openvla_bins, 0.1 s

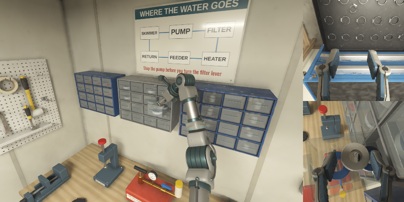R 48 11 799, -46 45 77, 63 -44 63, 60. L -726 772 271, -11 91 39, -50 29 -81, 50. Base. Head -59 20. Camera 1905, 0 -94 -35

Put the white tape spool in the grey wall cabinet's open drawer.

129 121 125 128 128 128 158 128 128 128 128 128 128 134 128 128 128 128 128
